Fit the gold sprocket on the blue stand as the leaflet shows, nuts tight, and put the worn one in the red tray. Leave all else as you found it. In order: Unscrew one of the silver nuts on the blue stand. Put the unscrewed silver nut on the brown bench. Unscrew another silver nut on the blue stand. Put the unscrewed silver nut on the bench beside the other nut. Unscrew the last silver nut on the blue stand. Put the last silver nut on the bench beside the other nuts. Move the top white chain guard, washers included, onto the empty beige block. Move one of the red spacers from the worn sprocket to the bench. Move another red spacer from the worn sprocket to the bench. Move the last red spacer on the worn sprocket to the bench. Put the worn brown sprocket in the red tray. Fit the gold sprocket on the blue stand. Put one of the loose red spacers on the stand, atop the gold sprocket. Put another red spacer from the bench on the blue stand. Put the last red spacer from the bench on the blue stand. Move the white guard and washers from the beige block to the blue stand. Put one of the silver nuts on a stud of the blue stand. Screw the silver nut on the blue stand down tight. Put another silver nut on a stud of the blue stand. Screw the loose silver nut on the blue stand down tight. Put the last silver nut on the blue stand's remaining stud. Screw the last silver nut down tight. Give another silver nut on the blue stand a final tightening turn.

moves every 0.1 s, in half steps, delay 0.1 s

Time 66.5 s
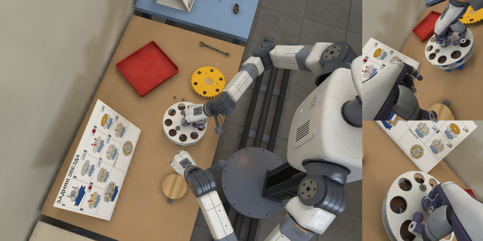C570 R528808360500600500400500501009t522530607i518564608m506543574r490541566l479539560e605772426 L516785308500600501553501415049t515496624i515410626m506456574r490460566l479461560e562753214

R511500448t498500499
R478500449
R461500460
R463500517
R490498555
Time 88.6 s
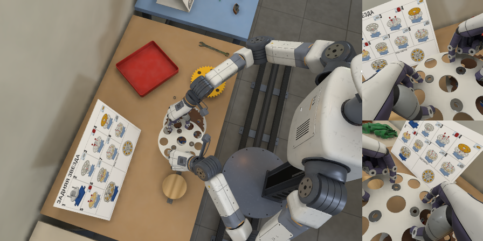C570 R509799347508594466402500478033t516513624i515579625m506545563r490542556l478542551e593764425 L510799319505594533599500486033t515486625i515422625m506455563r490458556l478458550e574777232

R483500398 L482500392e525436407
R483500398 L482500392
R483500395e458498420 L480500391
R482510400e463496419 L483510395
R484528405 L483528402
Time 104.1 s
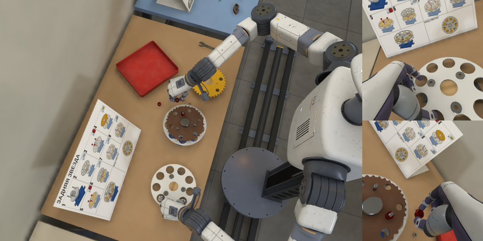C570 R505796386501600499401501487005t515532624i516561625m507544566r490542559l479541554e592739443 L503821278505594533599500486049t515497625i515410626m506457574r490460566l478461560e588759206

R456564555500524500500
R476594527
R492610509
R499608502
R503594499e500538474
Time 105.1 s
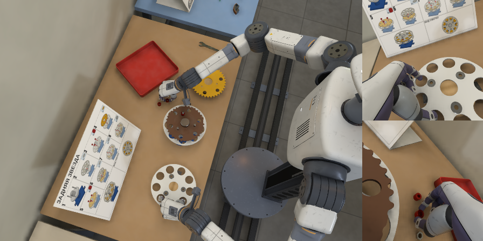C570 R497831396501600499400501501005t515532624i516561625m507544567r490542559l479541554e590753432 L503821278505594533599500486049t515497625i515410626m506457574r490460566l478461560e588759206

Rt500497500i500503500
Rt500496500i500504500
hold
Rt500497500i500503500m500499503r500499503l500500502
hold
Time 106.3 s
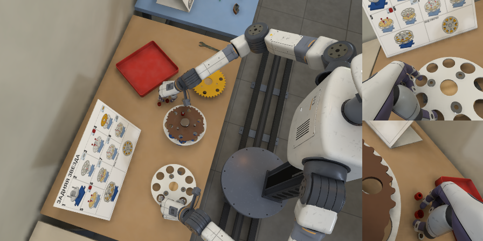C570 R497831396500600500400500501014t515526625i515568625m507543572r490541565l479539559e590753432 L503821278505594533599500486049t515497625i515410626m506457574r490460566l478461560e588759206

R500468500
R500438500
R500414500i500500501m500501501l500500501
R500396500r500500501e501452533
R502390497e498450529
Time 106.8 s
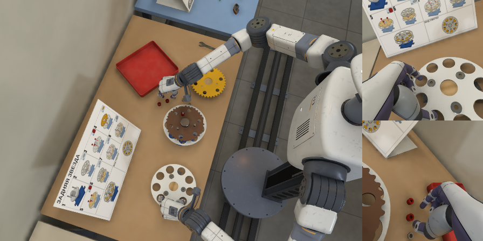C570 R497817396500600500400500501015t515525624i515568626m506543573r490541565l478539559e591749436 L503821278505594533599500486049t515497625i515410626m506457574r490460566l478461560e588759206

R513398482m500500501e499454525
R529416457500500500500
R547444432
R558474418
R561500413
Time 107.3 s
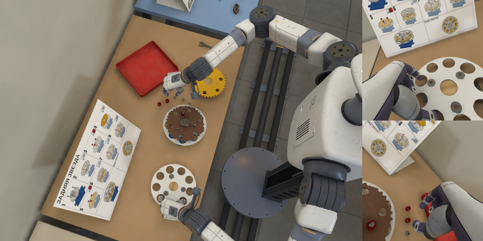C570 R504796386499600500400499501015t515525624i515568626m506543574r490541566l478539560e591740442 L503821278505594533599500486049t515497625i515410626m506457574r490460566l478461560e588759206

R560518415
R546534434
R522550469e499524483
R505554491e502518489
R499548502
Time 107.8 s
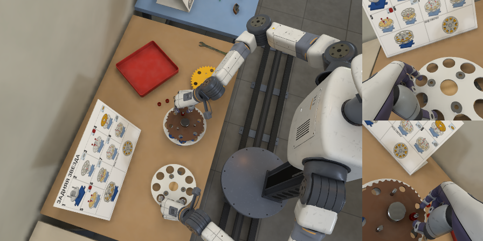C570 R515803371500600500400500501015t515525624i515568626m506543574r490541566l478539560e590747437 L503821278505594533599500486049t515497625i515410626m506457574r490460566l478461560e588759206

R500532500
hold
hold
Ri500501500
Rt500505500i500493500
Ri500494500
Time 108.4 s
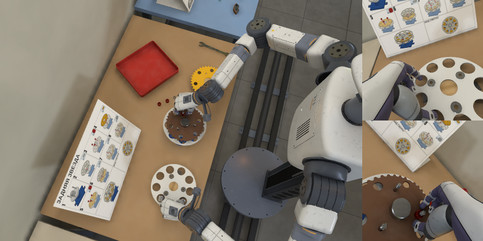C570 R515809371500600500400500501015t515525624i515568626m506543574r490541566l478539560e591750436 L503821278505594533599500486049t515497625i515410626m506457574r490460566l478461560e588759206

Rt500505500i500493500
Rt500505500i501492499
Rt500504500i501491499
Rt500499500i501490499
Rt500499500i501490499
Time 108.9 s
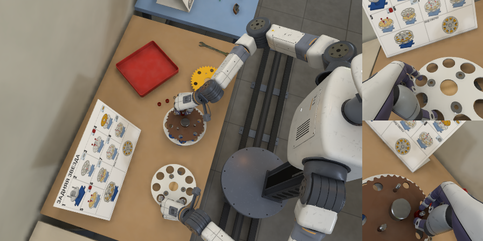C570 R514808371499600500400499501007t515531625i515563627m506543574r490541566l478539560e591750436 L503821278505594533599500486049t515497625i515410626m506457574r490460566l478461560e588759206

Ri502489498
Rt500507499i501493498m500500499
Rt501510498i502492497m500500497r500500497l501500498
R503498499i501492497
R502486501t501508498m500500497r500500497l501500497
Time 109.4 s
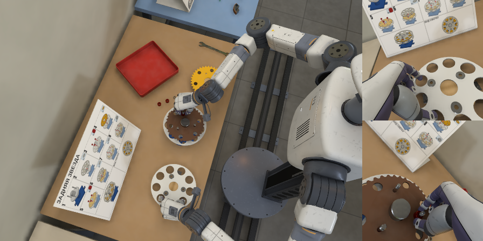C570 R514808371500600500400500501005t515531625i516558627m506544572r490541564l479539559e591750436 L503821278505594533599500486049t515497625i515410626m506457574r490460566l478461560e588759206

R500476500m500500497r500500497
R500470500m500500497l500500498
R500470500
R500470500m500500497r500501498l500501498
R500478500
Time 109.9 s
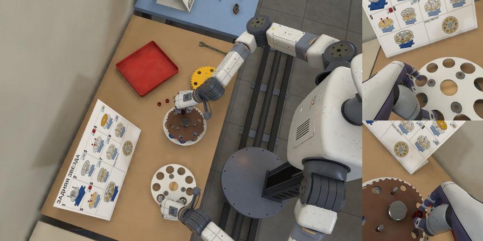C570 R515803371500600500400500501005t515531625i516559626m506544569r490541561l479539556e590748437 L503821278505594533599500486049t515497625i515410626m506457574r490460566l478461560e588759206

R500488500
hold
hold
hold
R506486506
R516472517
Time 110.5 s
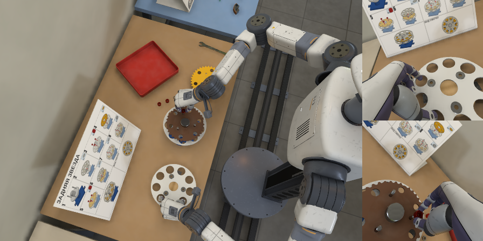C570 R515800371500600500400500501005t515531625i516558626m506544567r490541560l479540554e590747437 L503821278505594533599500486049t515497625i515410626m506457574r490460566l478461560e588759206

R538474538e534476540
R557490556
R569500571
R572506573
R566526564501498498500
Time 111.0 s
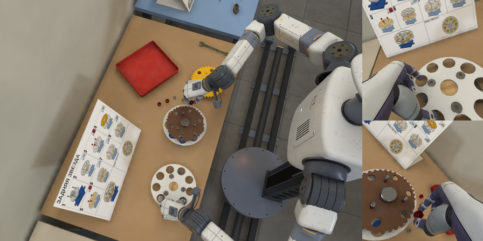C570 R525796381500600500400500501005t515531625i516558626m506544567r490541560l479540554e601742448 L503821278505594533599500486049t515497625i515410626m506457574r490460566l478461560e588759206

R556552554
R534580533e543514510
R514598516e519528495
R502602504e503540483
R500596500e501542479
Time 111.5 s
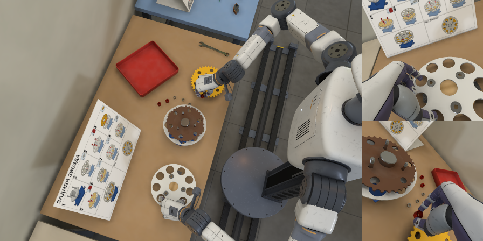C570 R537811393500600500400500500005t515531625i516558626m506544567r490541560l479540554e616744454 L503821278505594533599500486049t515497625i515410626m506457574r490460566l478461560e588759206

R500580500e501536479
R501560498e501526484
R501540498
R500526500t500506498i501494498l500500499
R500514500t500502500i500498500l500500499
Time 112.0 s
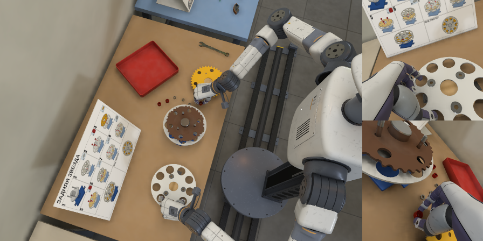C570 R537830393501600500400501500005t515531625i516558626m506544567r490541560l479540554e616752449 L503821278505594533599500486049t515497625i515410626m506457574r490460566l478461560e588759206

Rt500499500i500501500l500500501
Rt500497500i499504500l500500501
Rt500496500i499506500
Rt500492499i499513499m500500502r500500502l500500502
Ri499514499m500501504l501499503
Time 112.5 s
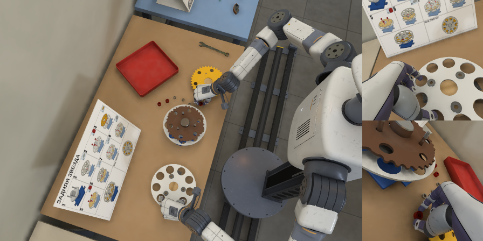C570 R537831393500600500400500500009t515527625i516559626m506544567r490542560l478540554e616753449 L503821278505594533599500486049t515497625i515410626m506457574r490460566l478461560e588759206

Ri499513499l501499504
Rt500502500m500501503r500500502
Rt500506500i500498500m500499504r500499504
Rt501509499i501491500m500499501r500499501l500500499
Rm500499497r499500498l500500497
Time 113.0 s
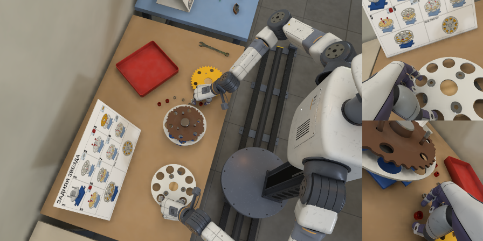C570 R537831393500600500400500500021t515523624i515574625m506544572r490541563l479539559e616753449 L503821278505594533599500486049t515497625i515410626m506457574r490460566l478461560e588759206

Rm500500497
Rt500503500i500497500m500500497r500500497l500500498
Rm500500497r500501498l500501498
Rt499500500
Rt499494501i499504501m500500506r500499505l500499504
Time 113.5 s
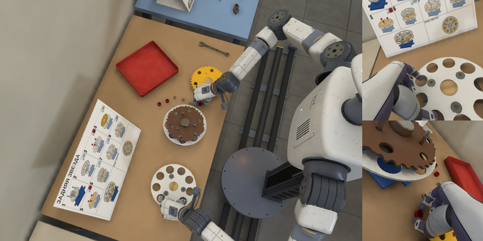C570 R537831393500600500400500500008t516531624i516564625m506544568r490541560l478540555e616753449 L503821278505594533599500486049t515497625i515410626m506457574r490460566l478461560e588759206

Ri499505501
R500488500i499506501 L500488500
R499466502i499505500r500500502 L500468500
R497436501i500501500 L500442500
R500412500i500499500 L500420500
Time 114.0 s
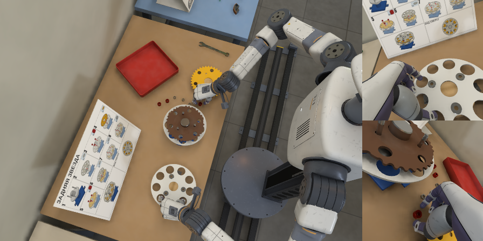C570 R537827393500600500400500500016t515525624i515570626m506544574r490540566l478539559e616750450 L503817278504594533599500486049t515497625i515410626m506457574r490460566l478461560e587756204

R498394499e496452526 L503408514500498500500t500490500i500511500
R497386498e491448523 L508410536500496500500i500510500r500500499l500500499
R481396486494496499500t500489500i500511500e480456513 L517432564501492498500t500498500i500502500r500499500l501500500
R456420465482490498500e465468500 L521464588501488498500t500497500i500502500
R431450448472482497500e449484487 L526490603500486500500t500492499i501511499
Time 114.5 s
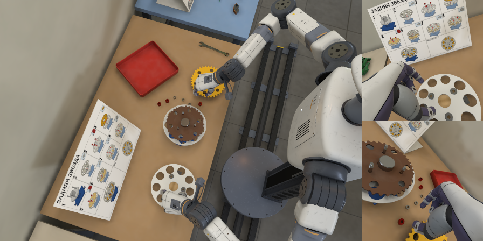C570 R535801391500600497400500499024t515520625i515575626m506544574r490540566l478539559e613739454 L506797287503594534600500491038t515490625i515417626m506457574r490460565l479461559e583758207

R414478437463476496500 L525498607500484500500t502473495i503529494m500500498r500500498l500500498
R415504440461476495500 L525500607500484500500t500496500i500504500m500499500r500501500l499500500
R425526446466480498500 L525500607500484500500t499507501i499489501m500500501r500500501l500500501
R448542463477486500500 L527500608500484500500l500500501
R477550484488494500500 L528500607500484500500m500500501e480552612
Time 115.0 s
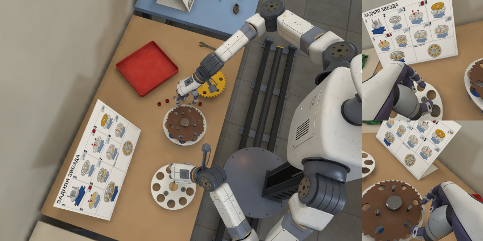C570 R517798376506596471402501481033t515514624i515580626m506544574r490540566l478539559e600740448 L512796311499594534600500504022t516479624i516428625m506456574r490460565l478461559e578776227

R495540497 L530498608500484500500e483542614
R502522501 L530498608500484500500t500501500e488534617
L527510597500484500500e497528607
L520530578500488500500
L513544551500494500500
